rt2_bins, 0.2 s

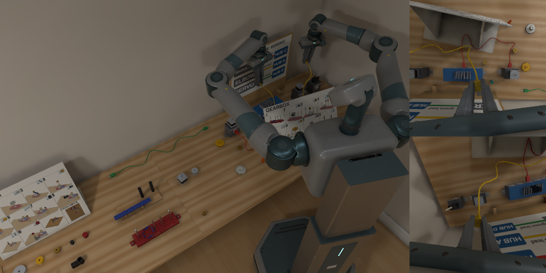R 795 -179 290, 16 0 -99, -1 100 0, 16. L 671 135 291, -9 -5 -99, -51 86 0, 16. Base. Camera -646 605 1435, 66 -7 -75, -18 -98 -6

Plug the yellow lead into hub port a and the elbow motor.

0 109 119 100 129 128 143 255 109 119 100 128 129 123 255 128 128 128
